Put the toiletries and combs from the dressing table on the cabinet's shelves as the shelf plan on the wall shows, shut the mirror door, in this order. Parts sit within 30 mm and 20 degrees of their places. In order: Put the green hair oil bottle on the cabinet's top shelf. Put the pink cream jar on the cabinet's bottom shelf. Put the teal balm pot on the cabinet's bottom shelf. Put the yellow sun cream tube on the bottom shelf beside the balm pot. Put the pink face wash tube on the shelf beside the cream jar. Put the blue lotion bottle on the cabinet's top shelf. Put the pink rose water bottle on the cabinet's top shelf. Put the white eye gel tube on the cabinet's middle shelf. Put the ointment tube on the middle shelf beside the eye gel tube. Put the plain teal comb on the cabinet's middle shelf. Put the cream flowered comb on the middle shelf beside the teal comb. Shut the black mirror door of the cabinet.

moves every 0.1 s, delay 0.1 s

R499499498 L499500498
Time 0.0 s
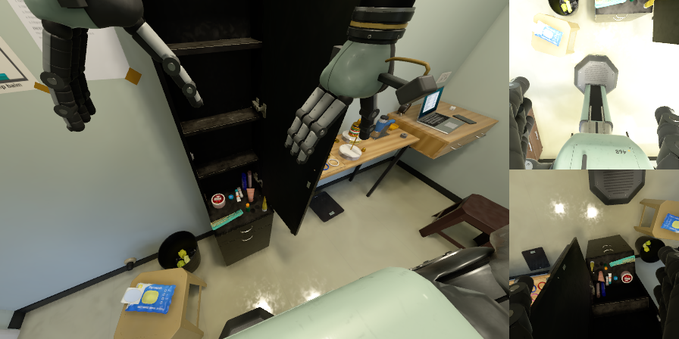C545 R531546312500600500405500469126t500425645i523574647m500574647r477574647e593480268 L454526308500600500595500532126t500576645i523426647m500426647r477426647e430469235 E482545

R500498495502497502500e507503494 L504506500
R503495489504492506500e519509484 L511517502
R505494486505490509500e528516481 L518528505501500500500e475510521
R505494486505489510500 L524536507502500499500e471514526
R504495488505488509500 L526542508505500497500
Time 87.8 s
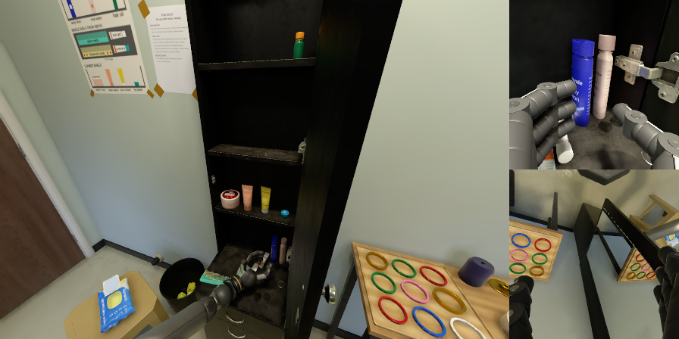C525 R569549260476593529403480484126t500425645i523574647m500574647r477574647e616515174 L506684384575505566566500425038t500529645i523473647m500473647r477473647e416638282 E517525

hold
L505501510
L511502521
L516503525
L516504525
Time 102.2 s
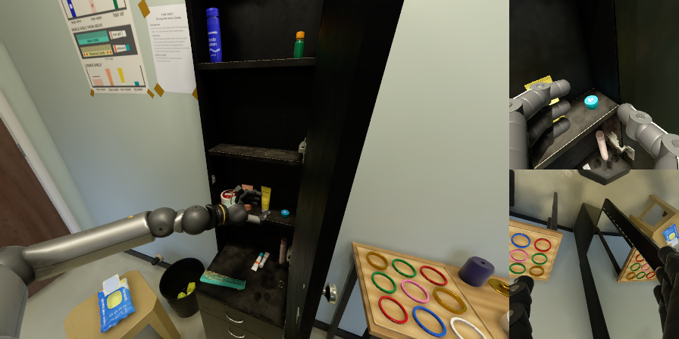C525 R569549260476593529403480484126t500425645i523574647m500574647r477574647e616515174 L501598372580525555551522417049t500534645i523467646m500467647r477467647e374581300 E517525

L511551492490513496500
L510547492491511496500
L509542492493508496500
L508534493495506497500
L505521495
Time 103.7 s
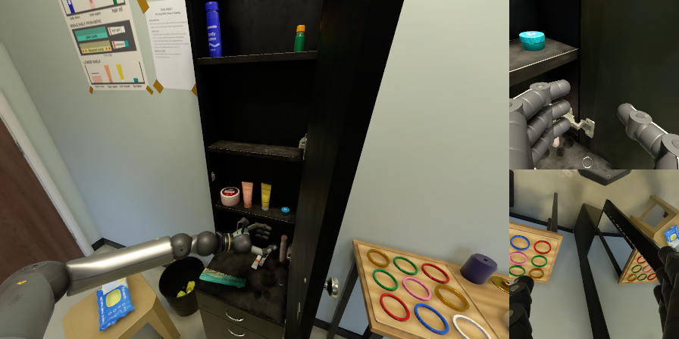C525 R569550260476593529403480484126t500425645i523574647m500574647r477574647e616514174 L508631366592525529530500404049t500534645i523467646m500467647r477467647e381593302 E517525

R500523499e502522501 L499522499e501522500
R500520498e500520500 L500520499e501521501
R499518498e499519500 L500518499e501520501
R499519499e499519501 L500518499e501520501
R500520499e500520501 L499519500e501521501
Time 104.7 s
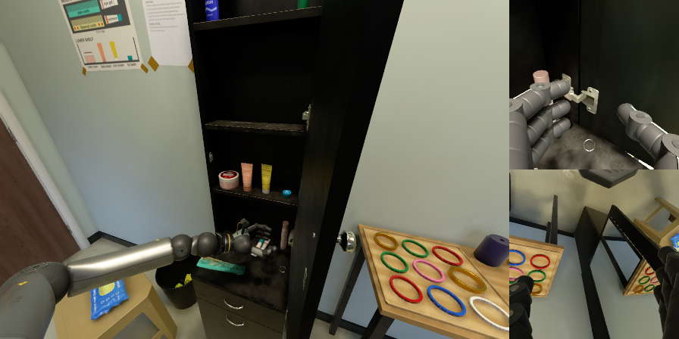C525 R569551260476593529403480484126t500425645i523574647m500574647r477574647e617515174 L508631366592525529530500404049t500534645i523467646m500467647r477467647e381594302 E517525

hold
L500499499
hold
hold
hold
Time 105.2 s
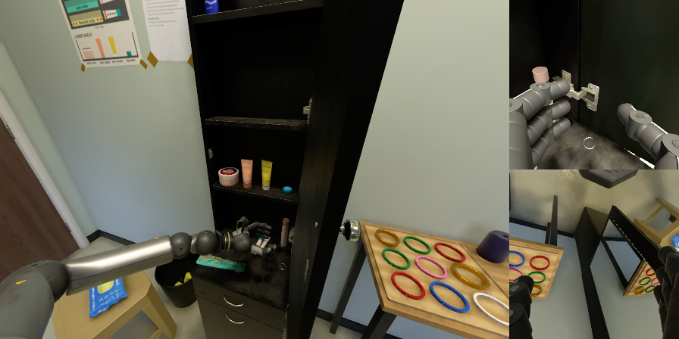C525 R569549260476593529403480484126t500425645i523574647m500574647r477574647e615515174 L508630366592525529530500404049t500534645i523467646m500467647r477467647e381594302 E517525

Lt500497500i500504500m500504500r500504501
Lr500508499
hold
Lr500508498
Lr500508498
Lr500508498
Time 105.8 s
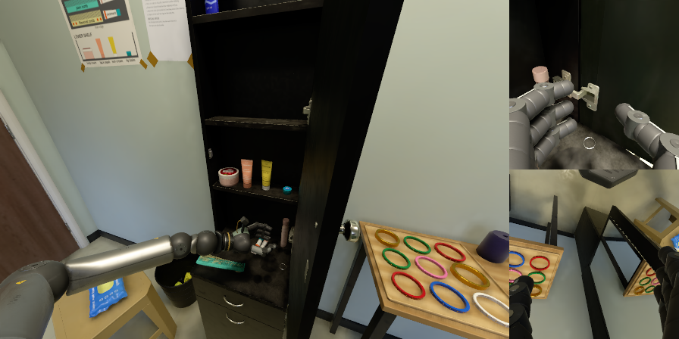C525 R569549260476593529403480484126t500425645i523574647m500574647r477574647e616515174 L508630366592525529530500404043t500532645i523470646m500470647r477476646e381594302 E517525

Lr500508498
Lr500508498
Lr500507497
Lr500507497
Lr500507497
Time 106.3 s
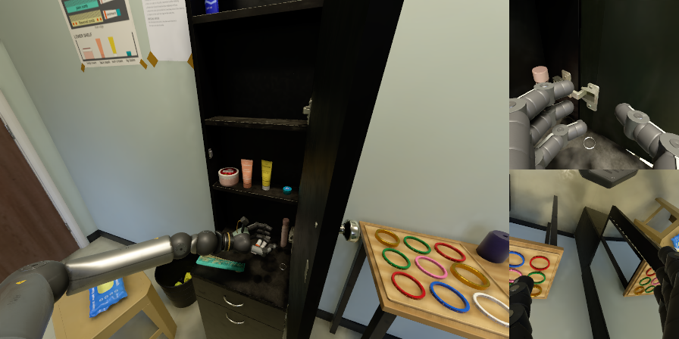C525 R569549260476593529403480484126t500425645i523574647m500574647r477574647e616515174 L508630366592525529530500404043t500532645i523470646m500470647r477487642e381594302 E517525

Lr500507497
L500500502500501500500r500507497
L499504514500504498500r500507497
L499509528501507496500r500507496
R500500499 L499513539502510494500r500507496
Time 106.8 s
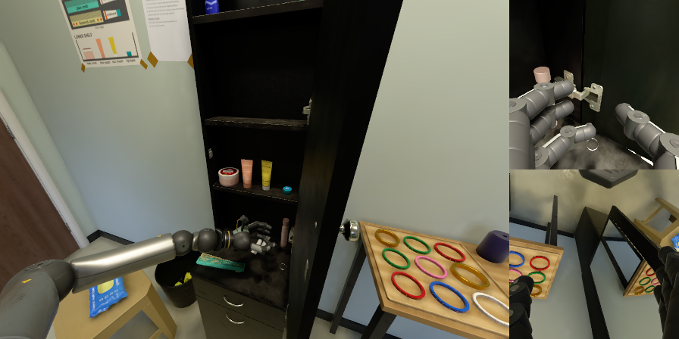C525 R569549260477593529403480484126t500425645i523574647m500574647r477574647e616515174 L508631370594524525526499403043t500532645i523470646m500470647r477497638e383595304 E517525

L498514544502512492500r500506496
L498513541501512492500r500506496
L498511537501511493500r500506496
L498510534501508495500r500506496
L499509531501505497500r500506495
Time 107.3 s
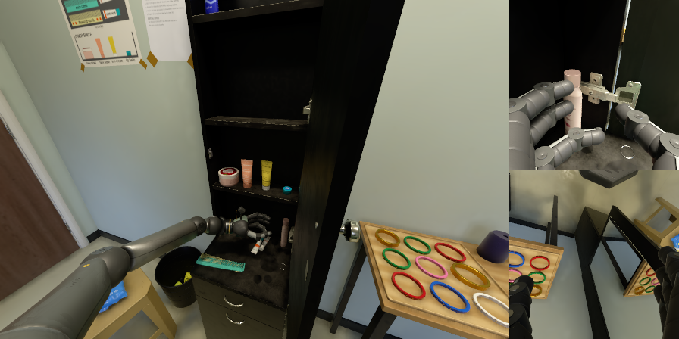C525 R569549260477593529403480484126t500425645i523574647m500574647r477574647e616515174 L507638391599510505505500400043t500532645i523470646m500470647r477506632e404600316 E517525

L499506522r500506495
Lr500506495
L498500502r500505495
L498499500500500500500r500505495
Lr500505495
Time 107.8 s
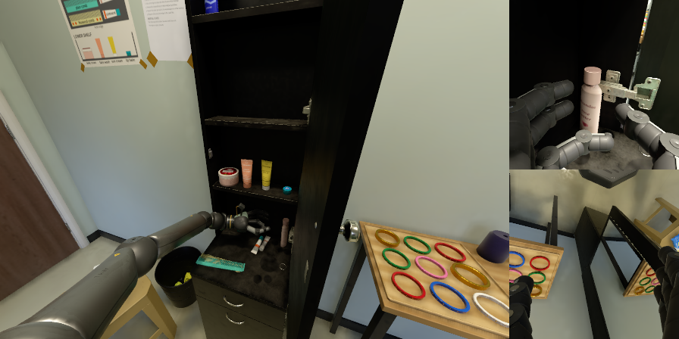C525 R569549260477593529403480484126t500425645i523574647m500574647r477574647e616515174 L507640399600508501501500400043t500532645i523470646m500470647r477514625e419598323 E517525

Lr500505495
Lr500504492
L510499499
L525498500r500502494
L536497500r500501494
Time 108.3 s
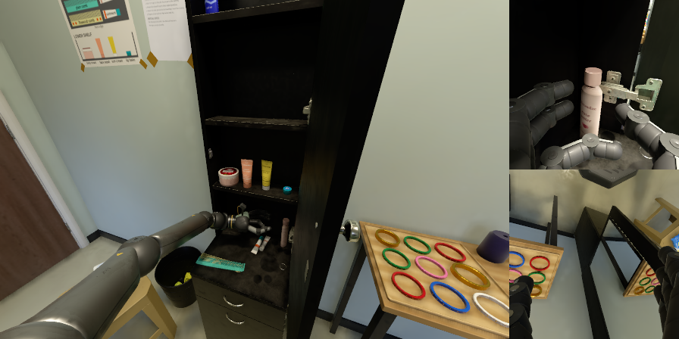C525 R569549260477593529403480484126t500425645i523574647m500574647r477574647e616515174 L510640399600508501501500400043t500531645i523470646m500470647r477520616e420598323 E517525

L538497501500499501500r500501494
L533496500r500500494
L525496500r500500495
L515498499
L506499499
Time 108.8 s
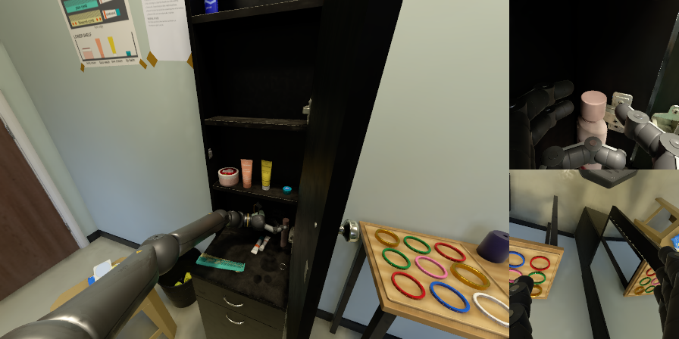C525 R569549260476593529403480484126t500425645i523574647m500574647r477574647e615515174 L527639400600509502502500400043t500531645i523470646m500470647r477521607e432598325 E517525

hold
hold
Lt500498500i500502500m500502500
Lt500490500i500509502m500510501
hold
Li500510501m500510501
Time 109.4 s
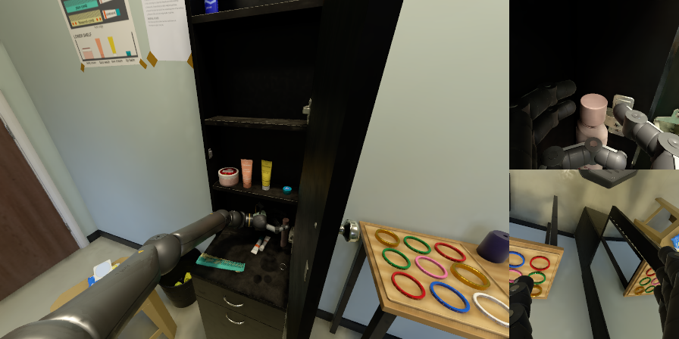C525 R569549260476593529403480484126t500425645i523574647m500574647r477574647e615515174 L528639400600509502502500400035t500527645i523474648m500475647r477521606e433598325 E517525

Li500512499m500512499
Li500510498m500510498
Lt500497500m500514497
Lt500494499m500515495
Lt500492499
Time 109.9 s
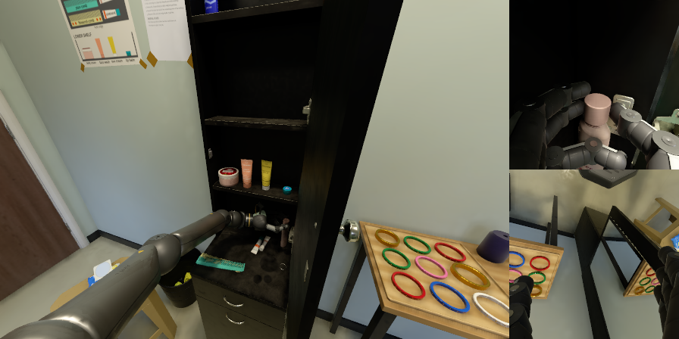C525 R569549260476593529403480484126t500425645i523574647m500574647r477574647e615515174 L528639400600509502502500400023t500524646i523487647m500484648r477521606e433598325 E517525

Lt500489497
Lt500486496
Lt500484494
hold
hold
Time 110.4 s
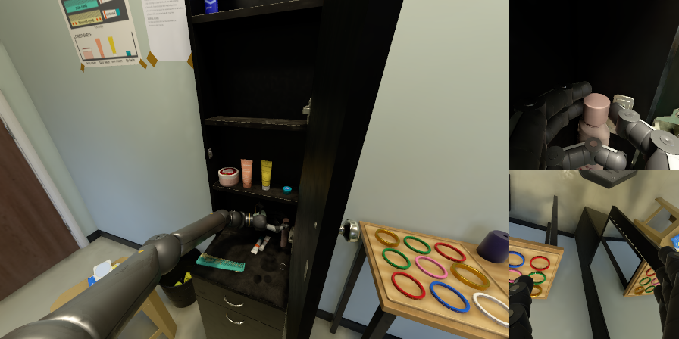C525 R569549260476593529403480484126t500425645i523574647m500574647r477574647e615515174 L528639400600509502502500400022t500522645i523488646m500482648r477521606e433598325 E517525

hold
hold
L499498498
L495493495
L488488489
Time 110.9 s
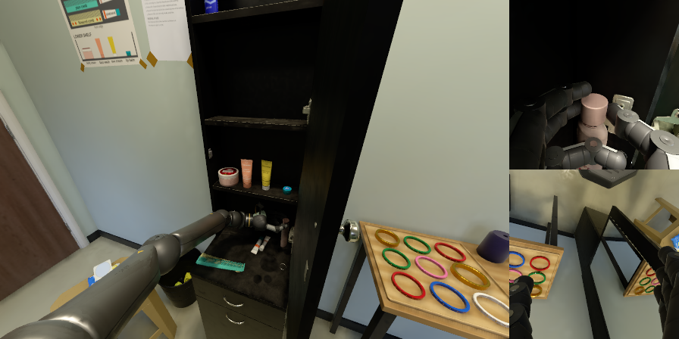C525 R569549260476593529403480484126t500425645i523574647m500574647r477574647e615515174 L527639399600509502502500400021t500520644i523488646m500481649r477521606e433598325 E517525

L477489480e455502490
L470494473500499499500e447505482
L470495473500493499500e444510474
L476492478500486499500e447513469
L482489483500483500500
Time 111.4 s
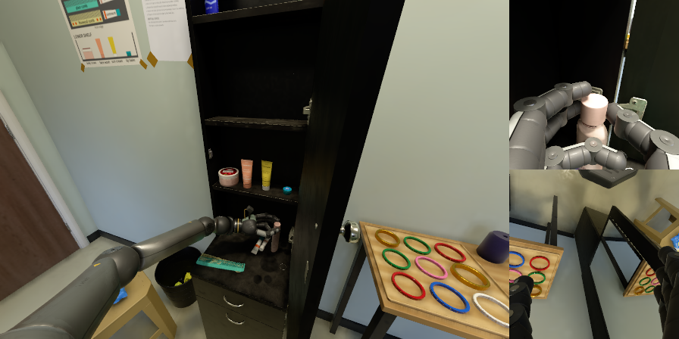C525 R569549260476593529403480484126t500425645i523574647m500574647r477574647e616515174 L515635389599509510510500400021t500520644i523488646m500481649r477521606e409601318 E517525

L486487486500482500500
L489486490501482499500
L491487491500481499500
L492486492500481499500
L492486493500482499500
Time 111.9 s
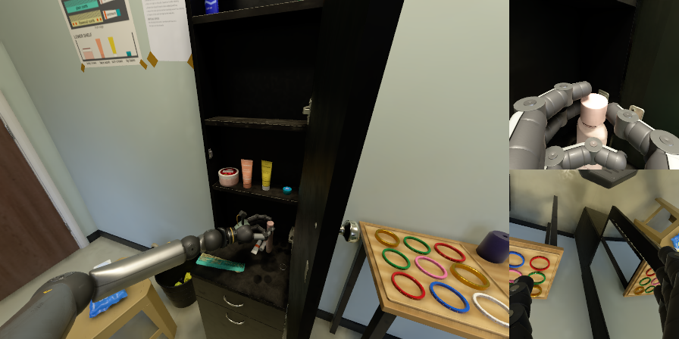C525 R569549260476593529403480484126t500425645i523574647m500574647r477574647e616515174 L508629384590509543543500410021t500520644i523488646m500481649r477521606e389605303 E517525

L492486494500482500500
L493486494500482500500
L494485495500481499500e500507494
L494485496500481499500
L494483496500481500500
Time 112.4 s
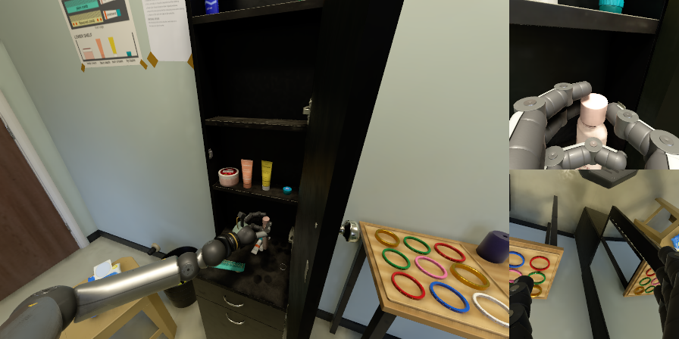C525 R569549260476593529403480484126t500425645i523574647m500574647r477574647e616515174 L504621381570508571571499430021t500520644i523488646m500481649r477521606e385608297 E517525

L493482495500482500500
L492479495501482500500
L492478496500483500500
L495486497500489500500
hold
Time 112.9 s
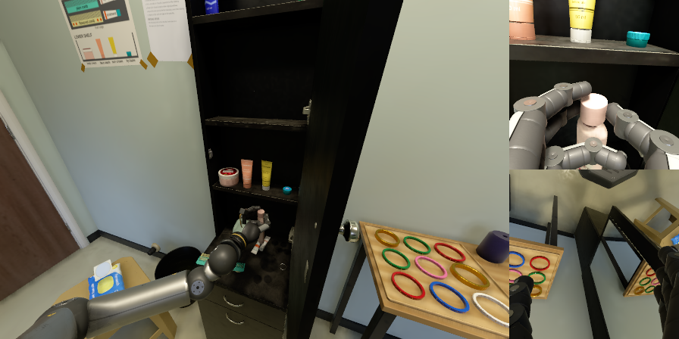C525 R569549260476593529403480484126t500425645i523574647m500574647r477574647e616515174 L500611380545509589589499455021t500520644i523488646m500481649r477521606e392616295 E517525

hold
hold
hold
R499498499 L499498499
R499494499e500495500 L499494499e499493502
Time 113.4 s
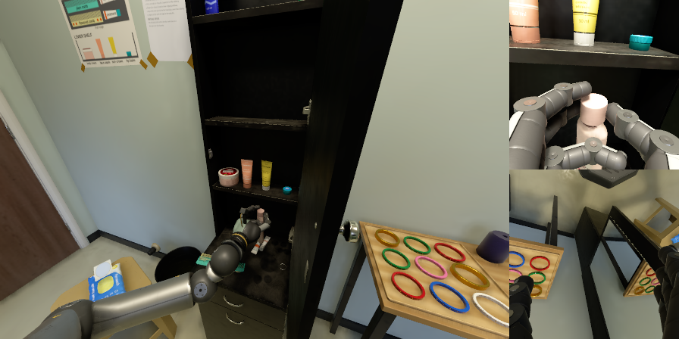C525 R569549260476593529403480484126t500425645i523574647m500574647r477574647e616515174 L500611380543508590590500457021t500520644i523488646m500481649r477521606e394618295 E517525

R499488499e500488501 L500488499e499486502
R500482499e500482501 L500481500e500481501
R500477499e499478500 L500476499e500479501
R499474499e497475500 L499472499e500478501
R499476499e498477500 L499475499e500479500
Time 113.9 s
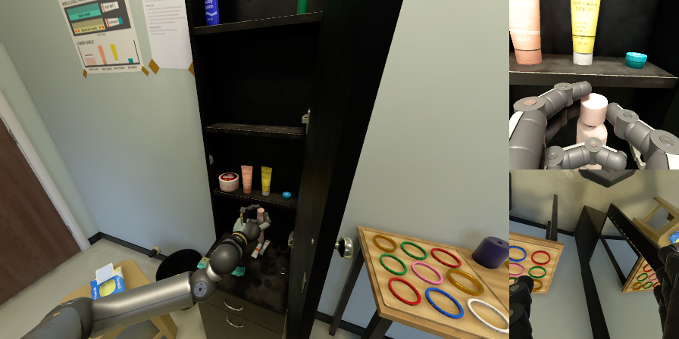C525 R569548260476593529403480484126t500425645i523574647m500574647r477574647e615516174 L500610380543508590590500457021t500520644i523488646m500481649r477521606e394618296 E517525

R499479499e500479500 L499479499e500479500
R500480499e501480500 L500480499e500479500
R500478499e500478500 L500476499e500479501
R499479498e500479501 L500478499e500480500
R499480498e501480501 L499479499e500480500
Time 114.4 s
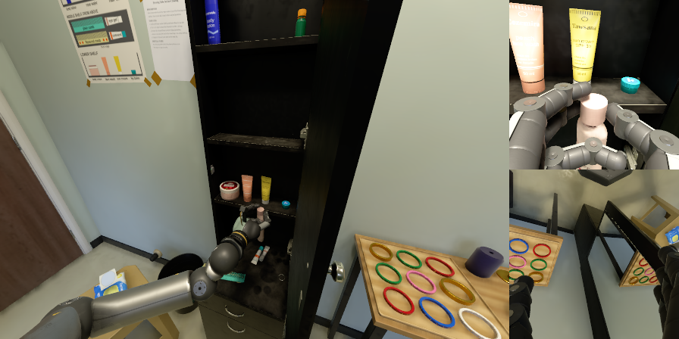C525 R569547260476593529403480484126t500425645i523574647m500574647r477574647e614515174 L499609380543508590590500457021t500520644i523488646m500481649r477521606e394618296 E517525

R499479499e500479501 L499479499e500480500
R499479499e500479501 L500479499e500480500
R499480499e501480501 L500480499e500480500
R500479499e500479500 L499479499e500480500
R500479499e500479500 L499479499e500479500
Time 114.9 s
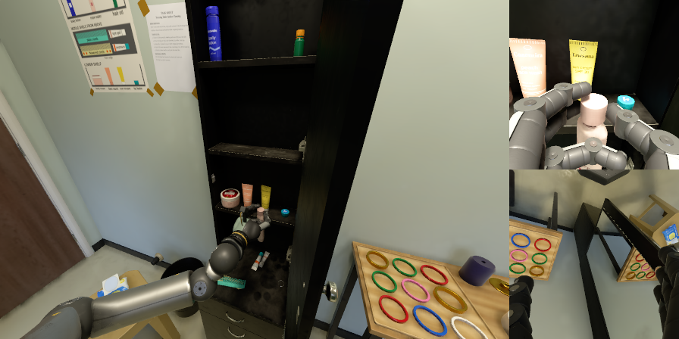C525 R569548260476593529403480484126t500425645i523574647m500574647r477574647e615515174 L500610380543508590590500457021t500520644i523488646m500481649r477521606e394618296 E517525

R499483499e503482501 L499483499e500480499
R499490499e504488502 L500489499e501485499
Le501494499
hold
hold
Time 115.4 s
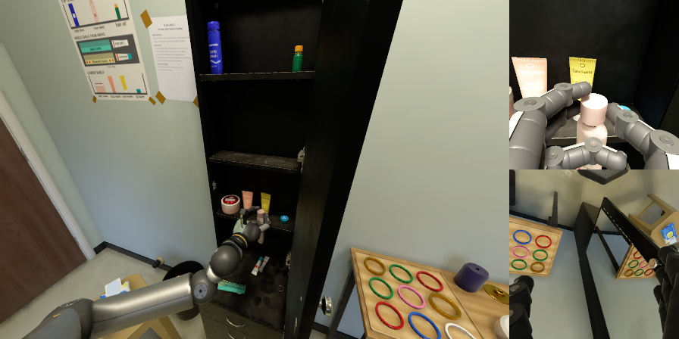C525 R569550260476593529403480484126t500425645i523574647m500574647r477574647e616515174 L500612380543508590590500457021t500520644i523488646m500481649r477521606e394618296 E517525

hold
hold
hold
hold
L498481500
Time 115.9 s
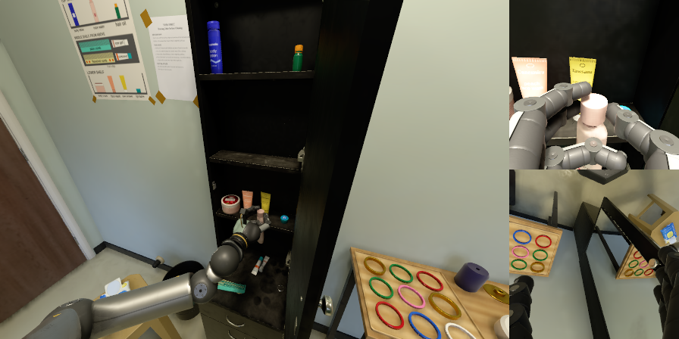C525 R569549260476593529403480484126t500425645i523574647m500574647r477574647e616515174 L500612380543508590590500457021t500520644i523488646m500481649r477521606e394618295 E517525

L497463500499500500500
L496450500499499500500
L497446500500497500500e503484519
L498444500500495500500e509485522
L498443501500495500500e515488522
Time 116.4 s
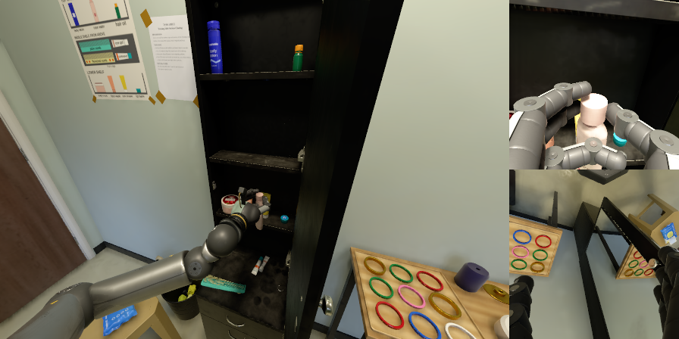C525 R569549260477593529403480484126t500425645i523574647m500574647r477574647e616515174 L498590380540509591591500460021t500520644i523488646m500481649r477521606e394612301 E517525

L499444500500494500500
L499442500500493500500
L498442500500493500500
L497444500500493500500
L497444500500492500500
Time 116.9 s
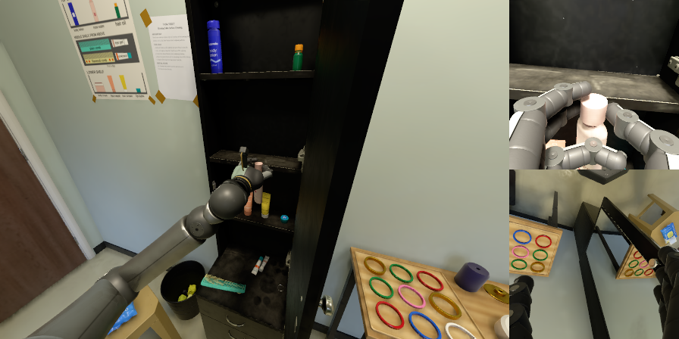C525 R569549260477593529403480484126t500425645i523574647m500574647r477574647e616515174 L497559381529509595596500471021t500520644i523488646m500480649r477521606e410612312 E517525

L496443501501491500500
L495444501501491500500
L494444501500491500500
L493444501500491500500e528458521
L491444501501491500500
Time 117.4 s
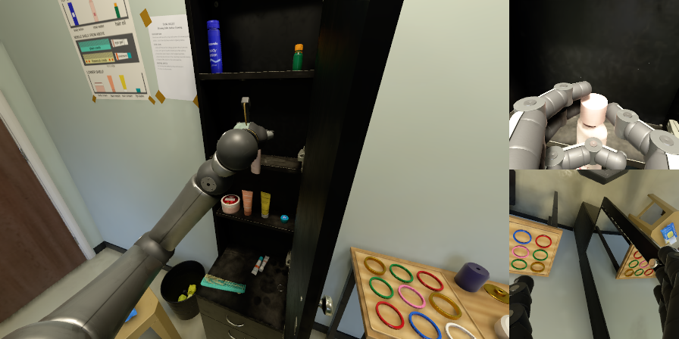C525 R569549260477593529403480484126t500425645i523574647m500574647r477574647e615515174 L495529382513509599599500487021t500520644i523488646m500480649r477521606e429595326 E517525

L490444502501491500500
L488444502500491500500
L487446502500491500500
L486445503500491500500
L486445503501491500500
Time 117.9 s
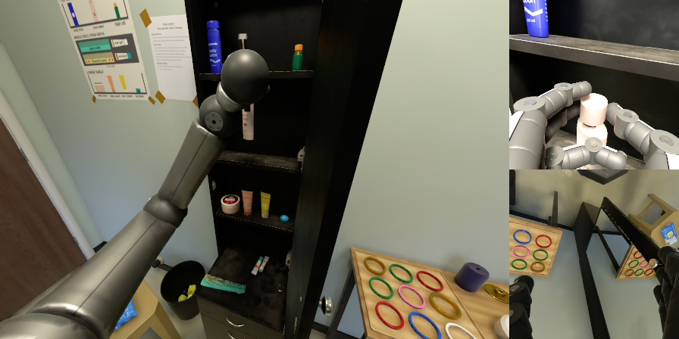C525 R569549260476593529403480484126t500425645i523574647m500574647r477574647e615515174 L489499384495509599600500505021t500520644i523488646m500480649r477521606e439570333 E517525

L486446503501491500500
L485445503501492500500
L485445503500493500500
L487446504500493500500
L489446507501493500500
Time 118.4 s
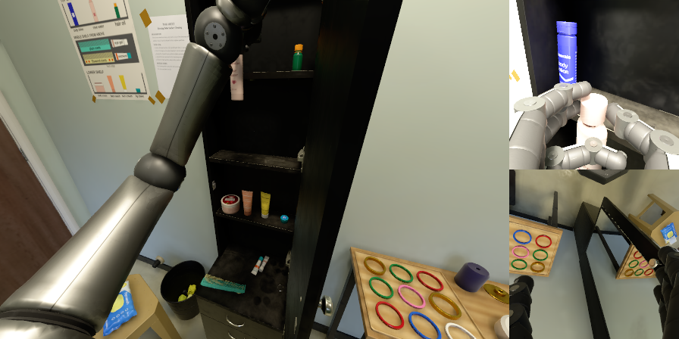C525 R569549260476593529403480484126t500425645i523574647m500574647r477574647e615515174 L481470387480509598598500520021t500520644i523488646m500480649r477521606e444542331 E517525

L494447513501494500500
L502452519501495500500
L515468527501496500500
L525485532501497500500
L528498531
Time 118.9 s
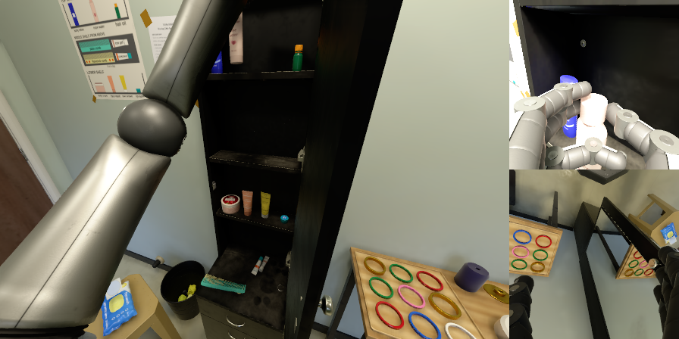C525 R569549260477593529403481484126t500425645i523574647m500574647r477574647e616515174 L483447398470509595595500531021t500520644i523488646m500480649r477521606e453516320 E517525

L525505527
L518510519
L510512512
L503508506
hold
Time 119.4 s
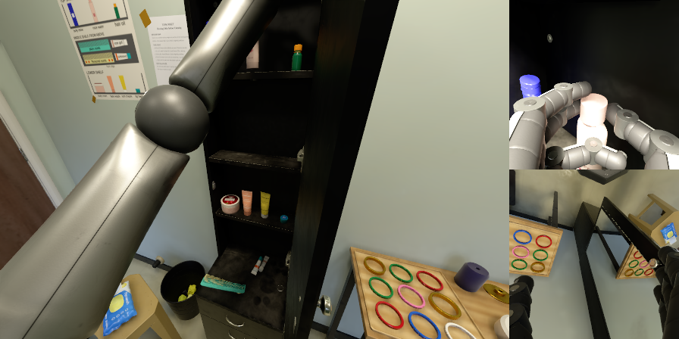C525 R569549260476593529403480484126t500425645i523574647m500574647r477574647e615515174 L493451409469509595595500531021t500520644i523488646m500480649r477521606e464512313 E517525

hold
L499500498
hold
hold
R498499499
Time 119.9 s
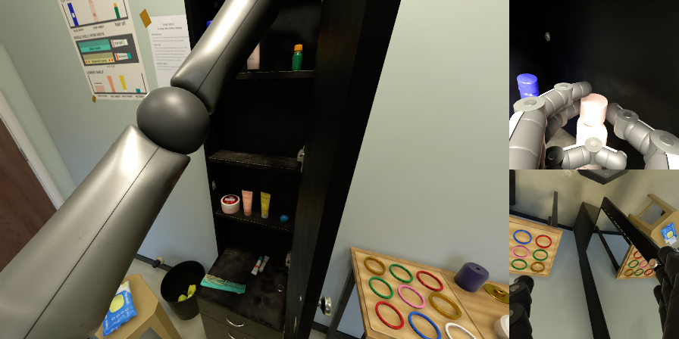C525 R569549260476593529403480484126t500425645i523574647m500574647r477574647e615515174 L494451409469508595595500531021t500520644i523488646m500480649r477521606e465512314 E517525

hold
hold
hold
hold
L498500497
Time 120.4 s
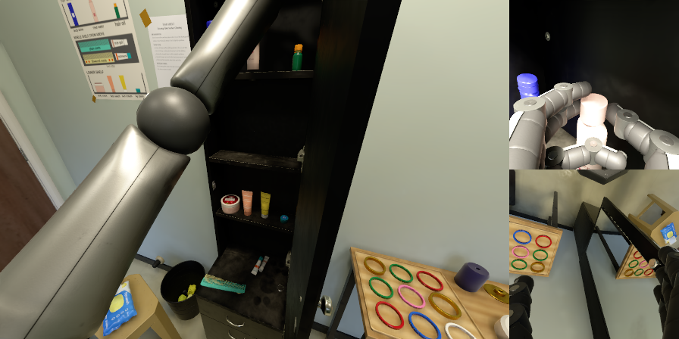C525 R569549260476593529403480484126t500425645i523574647m500574647r477574647e615515174 L493451409469508595595500531021t500520644i523488646m500480649r477521606e465512314 E517525

L497501496
L497502497
L497502498
L498503498
L498504498
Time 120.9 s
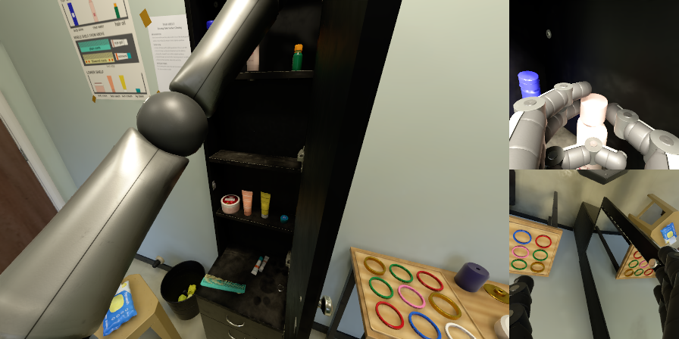C525 R569549260476593529403480484126t500425645i523574647m500574647r477574647e615515174 L493452408469508595595500531021t500520644i523488646m500480649r477521606e463514315 E517525

L498505498
L497506499
L498499499
hold
hold
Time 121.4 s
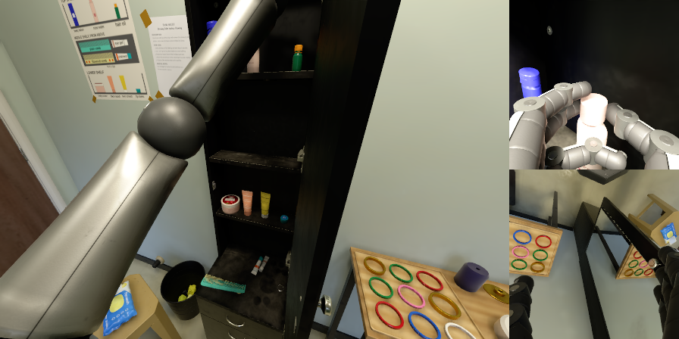C525 R569549260476593529403480484126t500425645i523574647m500574647r477574647e615515174 L493454408469508595595500531021t500520644i523488646m500480649r477521606e462516317 E517525

hold
hold
hold
Lt500503500i500498500m500512496
Lt500519500i500490500m500488500
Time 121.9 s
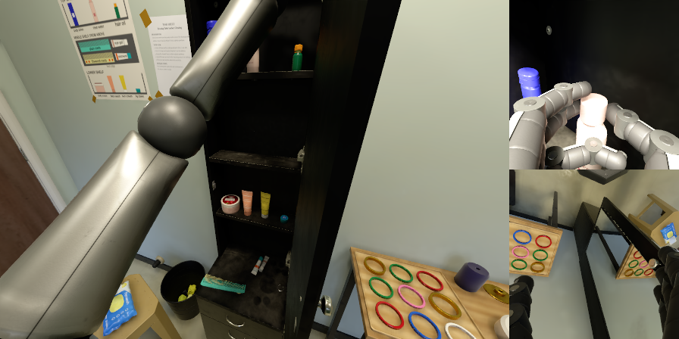C525 R569549260476593529403480484126t500425645i523574647m500574647r477574647e615515174 L493454408469508595595500531021t500520644i523488646m500480649r477521606e462515317 E517525

Lt500519499m500489500
L497500499t500518498i500489500
Lt500508499i500488500m500489499
Lt500500501i500488500m500495498
Lt500496501
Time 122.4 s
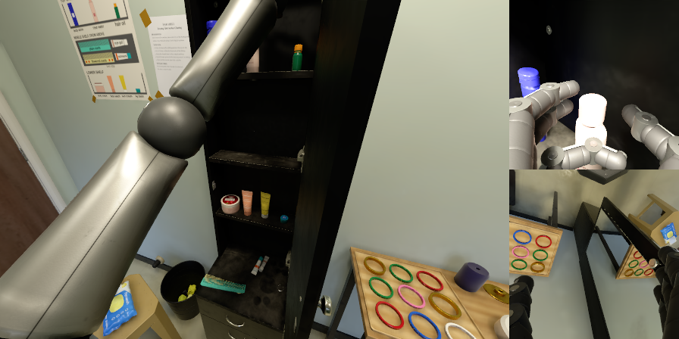C525 R569549260476593529403480484126t500425645i523574647m500574647r477574647e615515174 L493454408469508595595500531053t500539643i523474646m500468648r477521606e462515317 E517525

Lm500500499
hold
Lt500498501
hold
hold
